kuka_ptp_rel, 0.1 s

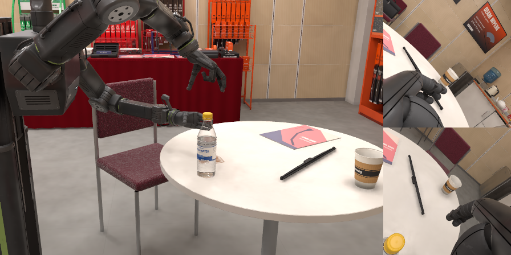R joints 132 29 -124 109 83 -64 87, 537 -97 309, 0 0 -100, 99 -13 0, 81, tips 13 -11 103, 20 89 104, 5 90 105, -8 34 56, -18 32 51. L joints 18 41 -41 102 137 -4 -4, 537 75 147, 18 -98 1, -98 -18 2, 81, tips 13 10 103, 18 -89 104, 3 -90 105, -11 -90 102, -24 -88 86. Torso joints 674. Camera 364 -1242 552, 11 95 -31, 99 -11 1

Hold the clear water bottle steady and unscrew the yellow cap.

L: PTP_REL {A1 -0.58, A2 -0.66, A3 0.57, A4 0.02, A5 -0.20, A6 -0.17, A7 -0.49}
